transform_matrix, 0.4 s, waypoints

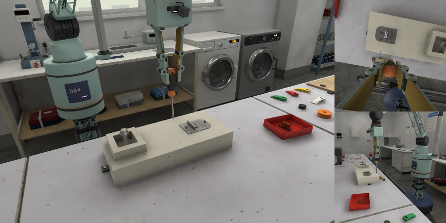R 783 290 225, 0 0 -100, 4 -100 0, 31. Camera 1455 -29 461, -82 36 -45, 43 90 -5
matrix: 0.999 0.042 -0.002 0.783 0.042 -0.999 -0.001 0.290 -0.002 0.001 -1.000 0.225; gripper: 0.031

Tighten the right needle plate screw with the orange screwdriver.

matrix: 0.879 0.478 -0.003 0.781 0.478 -0.879 0.001 0.291 -0.002 -0.003 -1.000 0.265; gripper: 0.000
